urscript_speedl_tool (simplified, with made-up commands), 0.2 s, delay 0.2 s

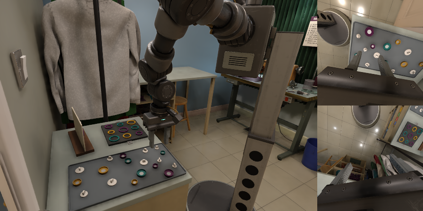R 88 16 1169, 0 100 0, -52 0 -86, 110. L 14 388 578, 0 100 0, -89 0 -45, 49. Base. Camera 504, 1 38 92, 100 -3 0

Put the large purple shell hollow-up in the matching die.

right: speedl(in_tool([0.000, 0.000, 0.000, 0.00, 0.00, 0.00]), a=5)
right: rq_move(0)
left: speedl(in_tool([0.092, -0.034, 0.115, -0.03, -0.01, 0.18]), a=5)
left: rq_move(142)
set_base([0.000, 0.000, 0.00])
